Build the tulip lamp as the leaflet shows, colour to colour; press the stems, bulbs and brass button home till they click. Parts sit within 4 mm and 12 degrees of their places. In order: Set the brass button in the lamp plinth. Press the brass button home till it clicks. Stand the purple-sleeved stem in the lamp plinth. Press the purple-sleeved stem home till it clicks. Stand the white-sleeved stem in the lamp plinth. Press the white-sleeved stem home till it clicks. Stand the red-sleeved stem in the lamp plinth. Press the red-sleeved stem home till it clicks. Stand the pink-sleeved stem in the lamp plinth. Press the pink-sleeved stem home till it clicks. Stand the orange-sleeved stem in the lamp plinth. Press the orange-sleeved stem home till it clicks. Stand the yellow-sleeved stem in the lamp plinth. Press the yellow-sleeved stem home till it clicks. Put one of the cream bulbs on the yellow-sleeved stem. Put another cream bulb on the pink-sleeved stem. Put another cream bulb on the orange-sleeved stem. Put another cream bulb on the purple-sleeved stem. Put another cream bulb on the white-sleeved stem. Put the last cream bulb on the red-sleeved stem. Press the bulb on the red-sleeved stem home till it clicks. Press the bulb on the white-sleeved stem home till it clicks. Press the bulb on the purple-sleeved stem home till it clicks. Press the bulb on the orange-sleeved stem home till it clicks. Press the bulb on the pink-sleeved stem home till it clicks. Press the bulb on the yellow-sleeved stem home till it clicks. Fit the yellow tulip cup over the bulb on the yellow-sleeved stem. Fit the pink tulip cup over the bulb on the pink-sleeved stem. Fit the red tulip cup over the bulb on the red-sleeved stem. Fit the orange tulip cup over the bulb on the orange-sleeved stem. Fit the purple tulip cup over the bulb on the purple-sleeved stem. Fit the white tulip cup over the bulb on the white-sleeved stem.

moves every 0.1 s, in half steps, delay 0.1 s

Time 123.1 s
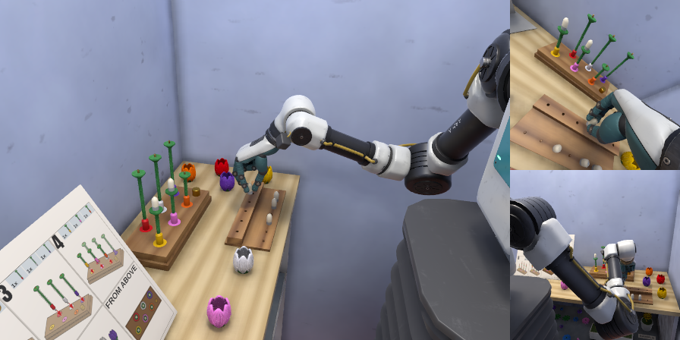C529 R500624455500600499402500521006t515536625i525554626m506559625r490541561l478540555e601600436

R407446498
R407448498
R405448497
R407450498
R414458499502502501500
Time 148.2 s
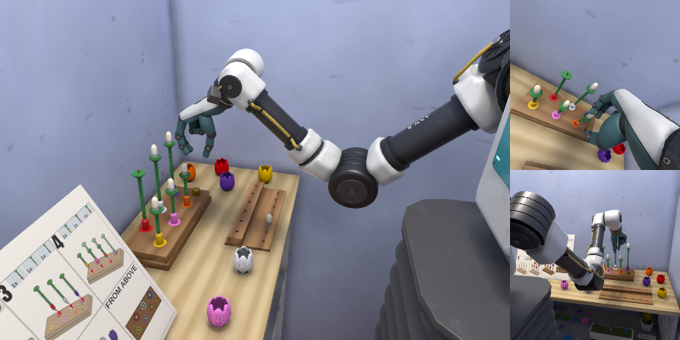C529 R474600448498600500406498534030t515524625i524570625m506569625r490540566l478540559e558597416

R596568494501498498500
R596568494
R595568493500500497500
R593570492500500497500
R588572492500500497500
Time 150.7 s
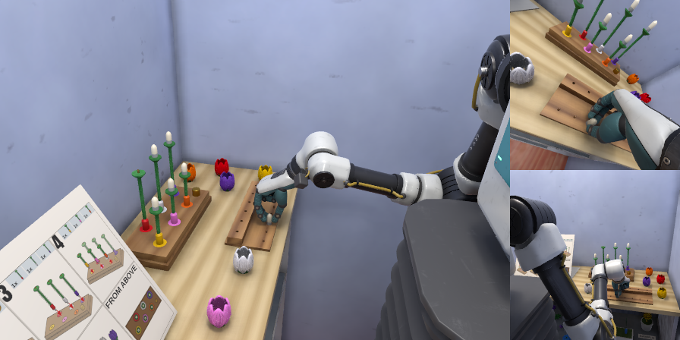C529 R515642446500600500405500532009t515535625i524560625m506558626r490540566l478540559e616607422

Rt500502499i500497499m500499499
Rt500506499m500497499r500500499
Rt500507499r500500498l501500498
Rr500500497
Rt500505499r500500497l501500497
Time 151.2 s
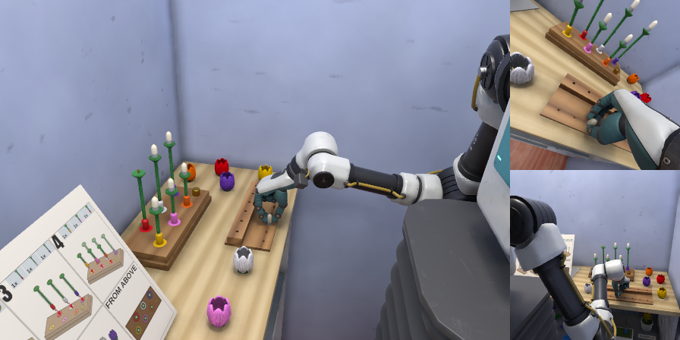C529 R515643446500600500405500532007t515536625i524558626m506558625r490540565l478540559e616607422

R498498499i499497499
Rr500501498
R497498498
hold
hold
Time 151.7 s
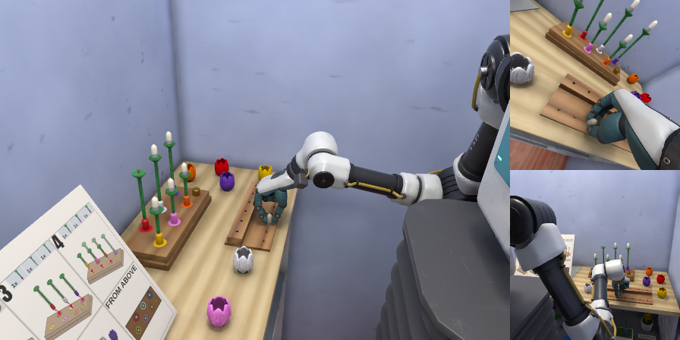C529 R515642446500600500405500532007t515536625i524558625m506558626r490540562l479540556e615607422

hold
R498492499
R498484499
R498476499
R498472499
R492462497
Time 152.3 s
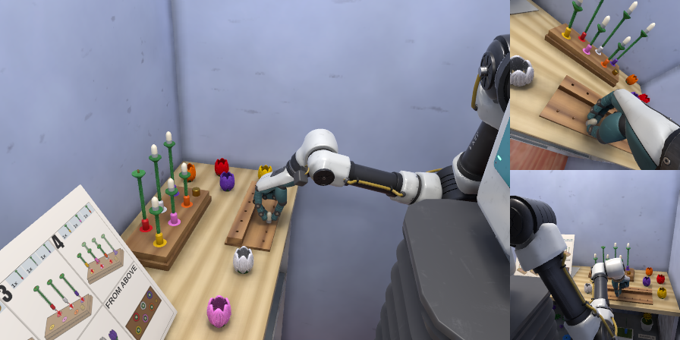C529 R515640446500600500405500532007t515536625i524558625m506558626r490541561l479540556e615607423

R480454493
R457444488500502500500
R433438483
R417436481
R409436478
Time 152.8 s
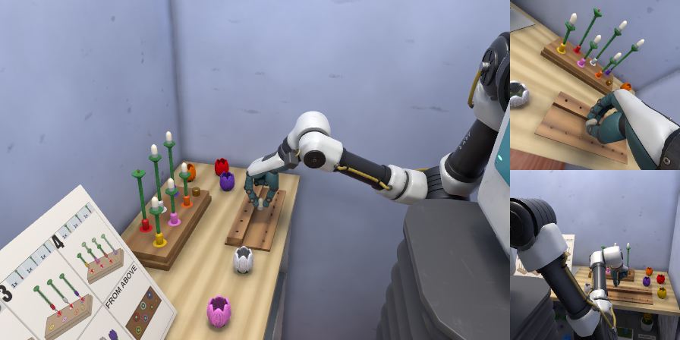C529 R507629445500600500406500533007t515536625i524558625m506558626r490541561l479540556e603609421

R409438478t501505498m500497498r500501499l500501499
R409440478
R409440478
R408440477500502500500
R408440477
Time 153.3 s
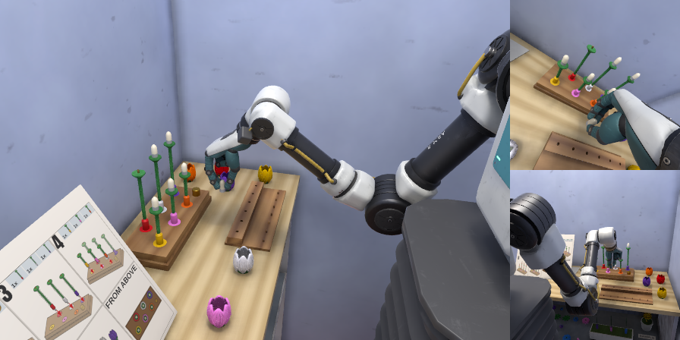C529 R484614439500600500406500533007t515536624i524558625m507558625r490541561l479541555e571606409

R406440476
R406440476
R408442477
R411444476
R413450476
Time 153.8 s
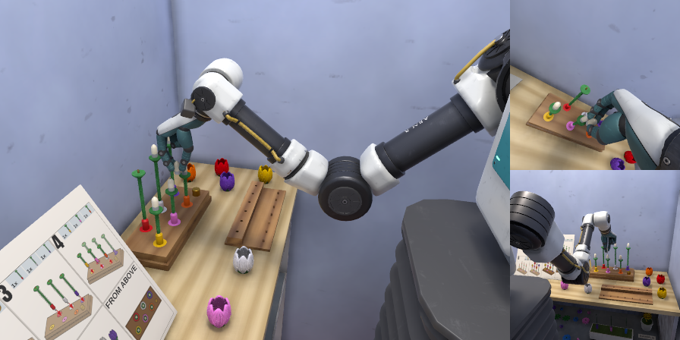C529 R460599434501600500406501534007t515536624i524558625m507558625r490541561l479541555e545591401

R422462478
R441480482
R467498488
R486510495502502501500
R497510498
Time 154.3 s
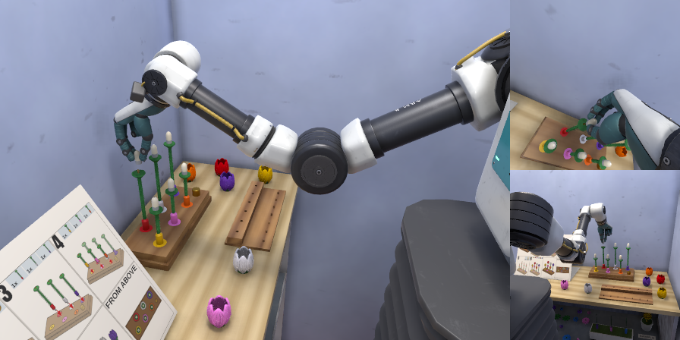C529 R442593429501600500406501534007t515536624i524558625m507558625r490541561l479541555e533576397

hold
R502498497
hold
hold
hold
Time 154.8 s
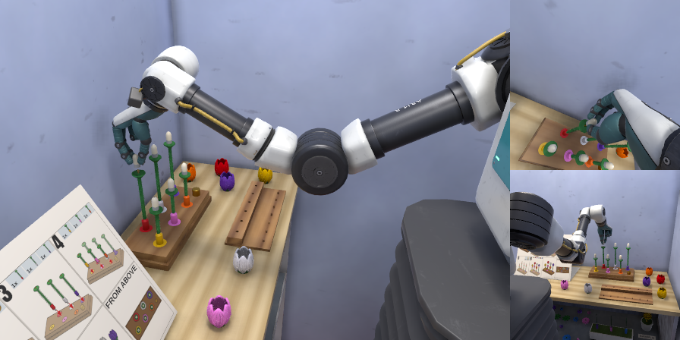C529 R442594429500600500406500535007t515536624i524558625m507558625r490541561l479541555e533577397

hold
R504496498
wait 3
R502498497
R504500495
R504504495
R502508497
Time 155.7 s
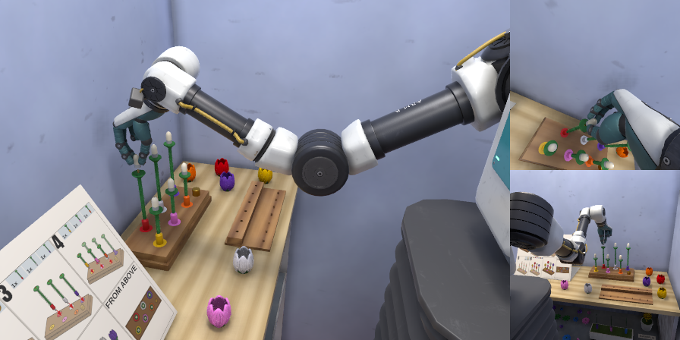C529 R442595429500600500406500535007t515536624i524558625m507558625r490541561l479541555e534577397

R502508497
R502508497
Rm500498500
hold
R501496498
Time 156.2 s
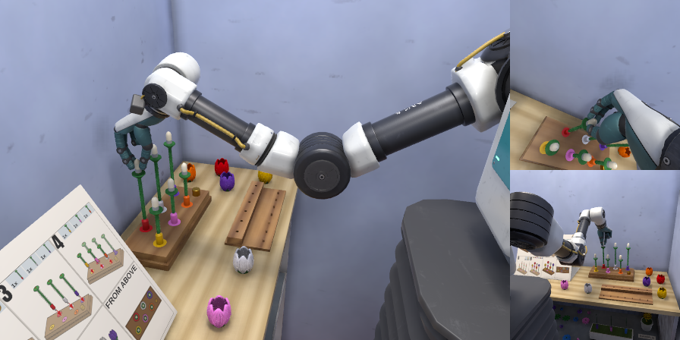C529 R442597429500600500406500535007t515536624i524558625m507558625r490541561l479541555e534579397

hold
hold
Rt500502500i500499500m500499500
R502494497t499500500i500499500m500500499
Rt500498500i500502500m500502500
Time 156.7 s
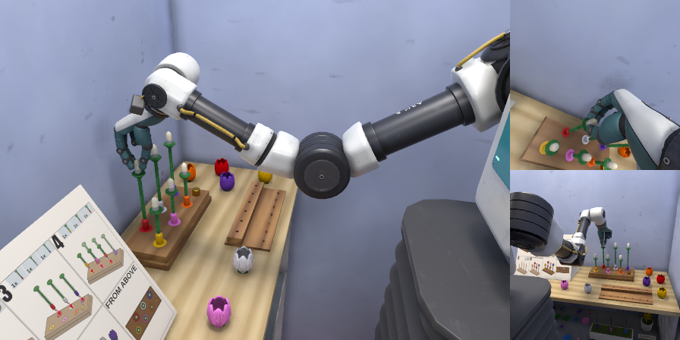C529 R442597429500600500406500535008t515535624i524558626m507558626r490541561l479541555e534579397

Rt500496500i500504500m500504500
Rt500493500i500508500m500508500r500500501l500500501
Rt500495500m500506500r500500502l500500502
Ri500504500
Ri500501500r500500502l500500502
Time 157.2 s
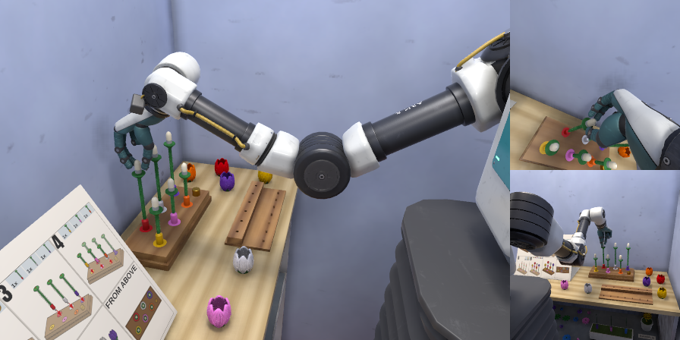C529 R442597429500600500406500535021t515529625i524565626m507565626r490541561l478541556e534579397

R501492498r500500502
R501482498m500499500
R502472497r500500502l500499501
R502464497
R502462497501496506500r500499501
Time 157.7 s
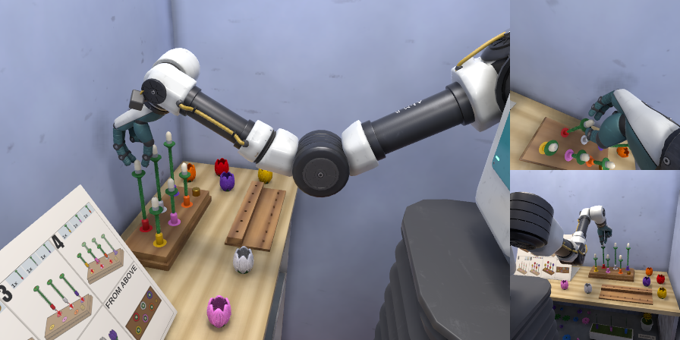C529 R442595429500600500406500535022t515529624i524566626m507565626r490541564l478540558e534577397

R504468495502490511500r500499501l501500501
R508478493503484520500l501500501
R510486490505478526500
R509492487507476530500l500499501
R508496486507476528500
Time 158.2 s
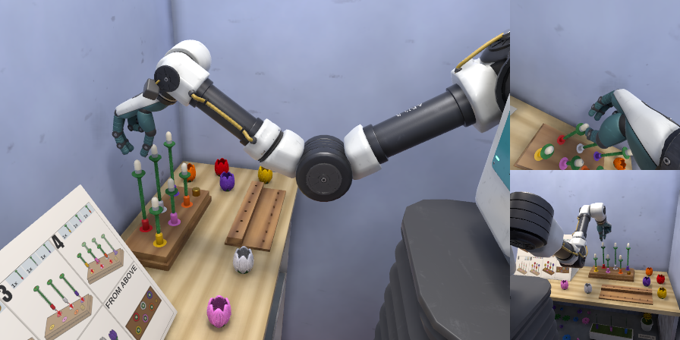C529 R442588428488599502404488525022t515528624i524566626m507565626r490540566l479540559e537582397

R505496489505480524500
R506496492503486517500
R505496494502492511500
hold
hold
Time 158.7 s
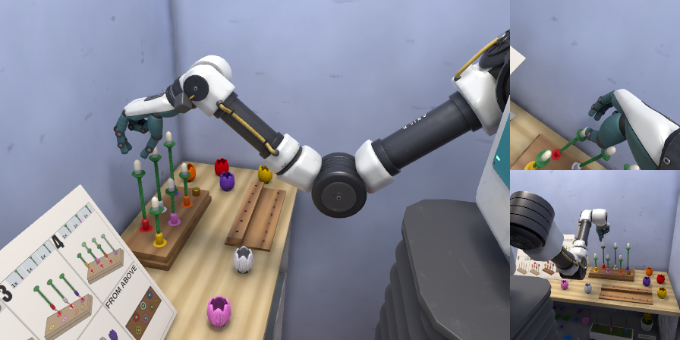C529 R443588426469595503405469509022t515528624i524566626m507565626r490540566l479539560e544590398

hold
hold
Rt515506500i501512501m500506501r500500501
Rt539523492i502536498m500528505r499500517l500500504
Rt549542477i503563483m499559497r496527548l496508530
Rt536555461i501561474m498572482r493578547l487543544
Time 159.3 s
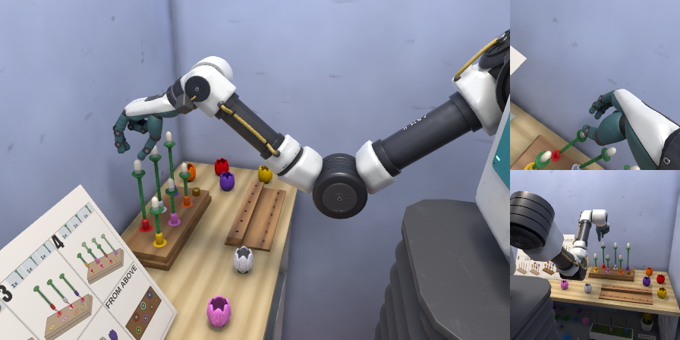C529 R443588426469595502405469509027t531534624i525579627m507573628r490539570l479539561e544590398

Rt504556456i500541475m498555477r493598517l479577524
Rt492537469r496575488l481571499
R498494499t494515486i500502498l495543483
Rt499499502i499483512m499512491r500510491l501512491
Rt500488512i496431516m499465508r501482510l502496503
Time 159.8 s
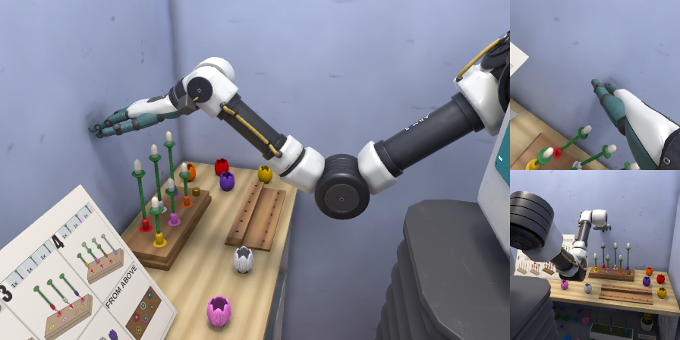C529 R444589426470595502405469509021t561601575i527641600m506633620r483635607l458616592e544590398

Rt492478520i494406483m499417487r504428508l507456515
Rt479471521i496426451m500410454r507403472l516423493
Rt476478514i497467451m500443441r506426441l517430462
Rt482488507l516464453
Rt491496501i500500494m500498487l506495471
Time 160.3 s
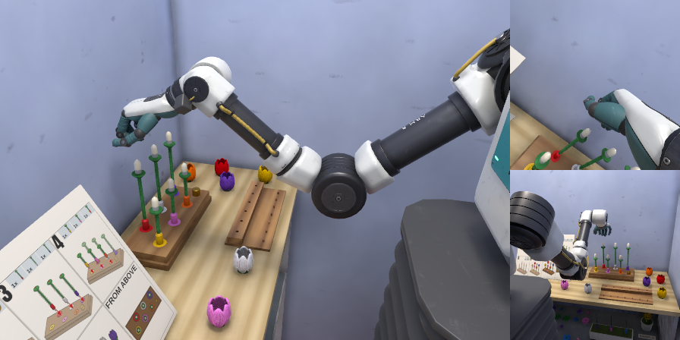C529 R442588426469595502405469509000t543573600i521542573m505541581r490539585l473543586e544590399

Rt497497500i500501495m500500493r500501494l500500491
R500498497t499497500m500501495l500500497
R500506497t500497501r500501499l500500498
R502514497t501498501l500500498
R504532498501500498500t500499500
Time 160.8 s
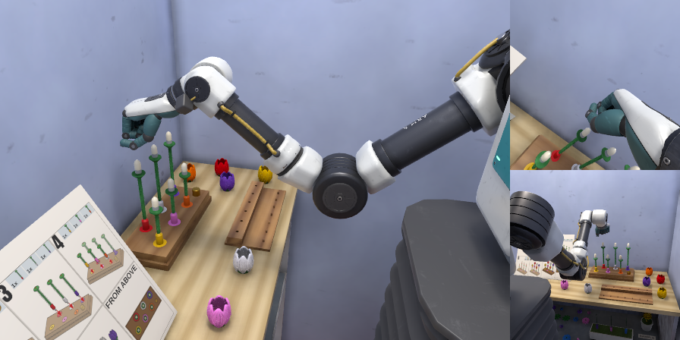C529 R443588426469595502405469509000t535567601i520542564m505540564r490538559l478537556e544590399

R504542498
R502544497
R502538497t499500500
R502528497
R502520497
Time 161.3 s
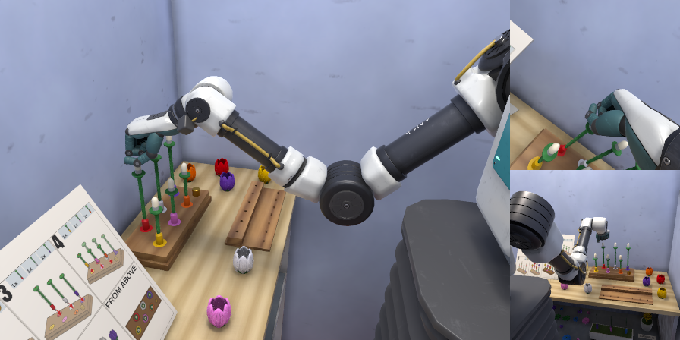C529 R443599426470595503405469509000t535566601i520542563m505540564r490538559l478537555e548594398

R502512497
R502510497
hold
hold
R502518497
